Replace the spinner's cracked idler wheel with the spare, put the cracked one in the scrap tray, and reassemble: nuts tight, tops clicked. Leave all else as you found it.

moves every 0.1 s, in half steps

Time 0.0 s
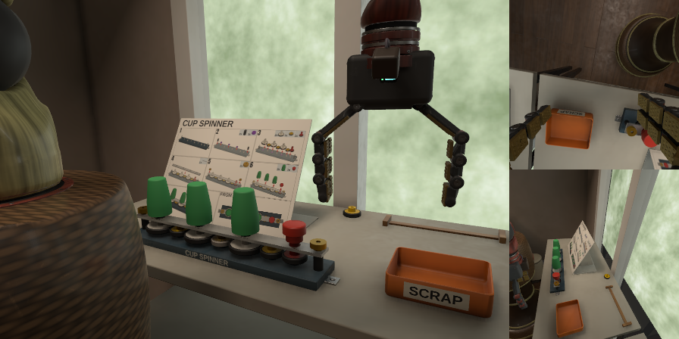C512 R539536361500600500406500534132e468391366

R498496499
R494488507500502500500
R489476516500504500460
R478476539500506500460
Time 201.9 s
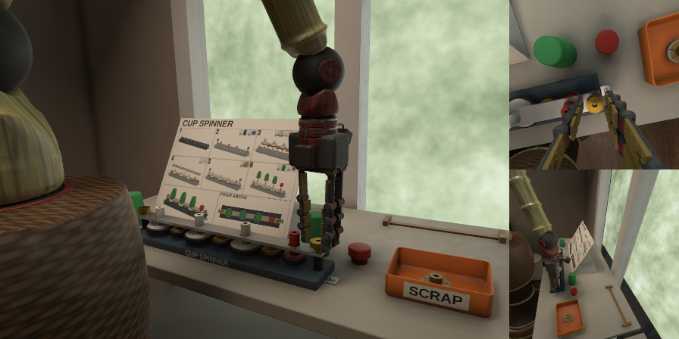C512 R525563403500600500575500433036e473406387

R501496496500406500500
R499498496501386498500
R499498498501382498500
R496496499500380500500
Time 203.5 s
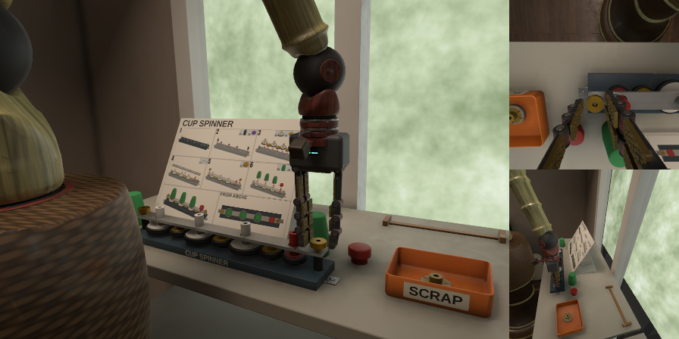C512 R526563403500600500408500540036e473406387

R498496499500380500500
R498496499501380498500
R498496499501380498500
R496496499500382500500
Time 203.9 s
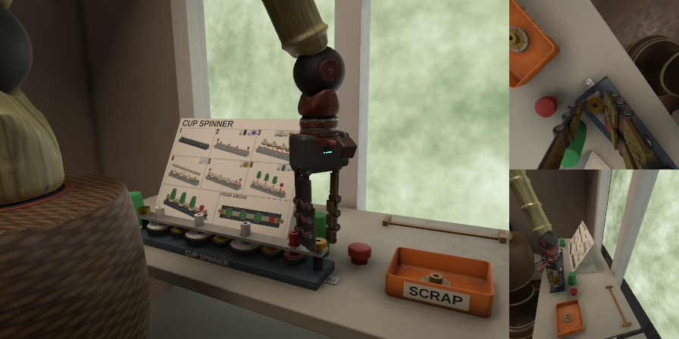C512 R526563403500600500412500453036e473406387

R496498499500382500500
R498498499501380498500
R496496501501388498488
R496496501500430500500
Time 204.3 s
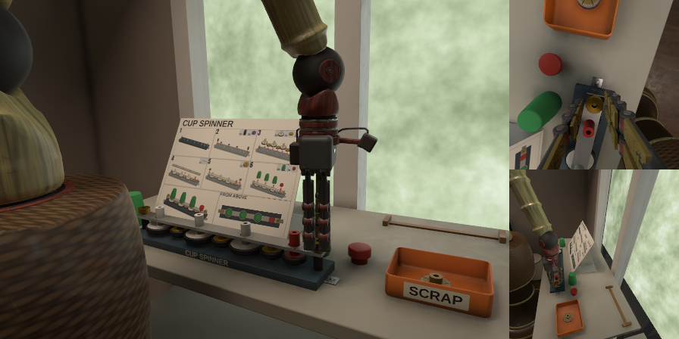C512 R526563403500600500479500402036e473406387

R496496499
hold
hold
hold
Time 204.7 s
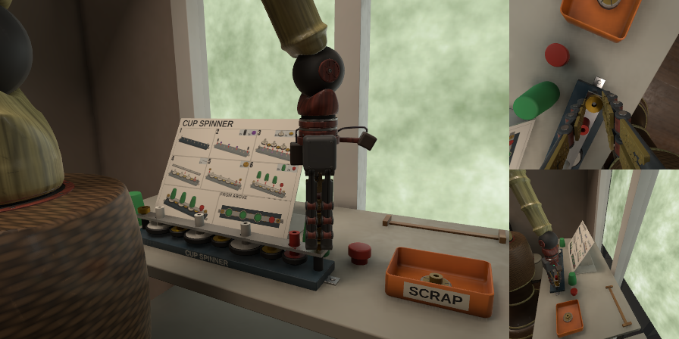C512 R525563403500600500489500401027e473406387

hold
hold
R498496499500548500496
R498496499500598500500
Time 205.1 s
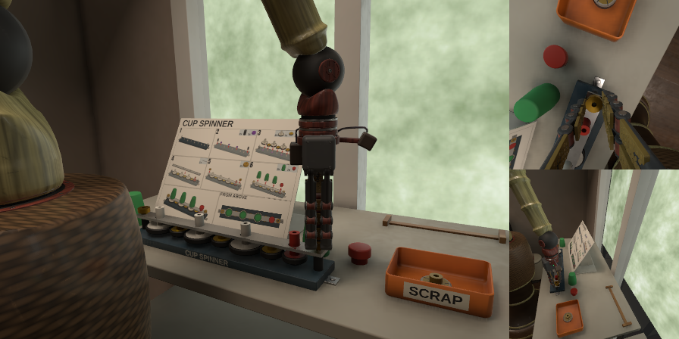C512 R525563403500600500476500403027e473406387

R498496499500618500500
R498496499500620500500
R498496499500620500500
R498496499500618500500
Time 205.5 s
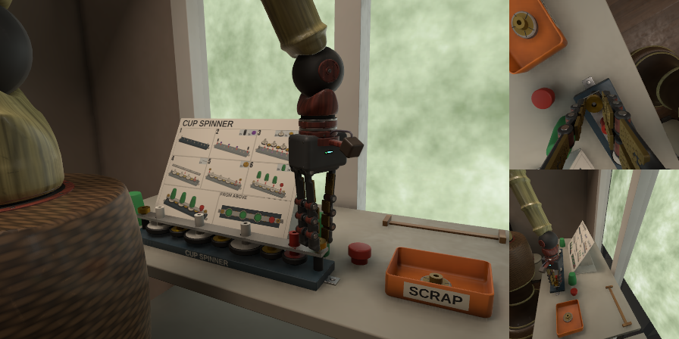C512 R526563403500600500409500458027e473406387

R498496499500618500500
R498496499500620500500
R498496499500620500500
R498496499500620500500
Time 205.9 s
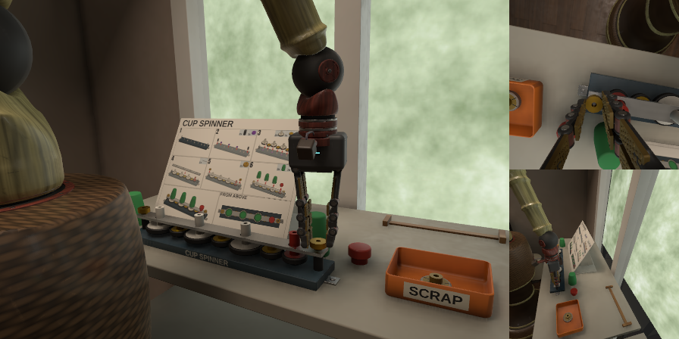C512 R526563403500600500410500544027e473406387

R498496499500620500500
R498496499500618500500
R498496499500618500500
R496496499500620500500
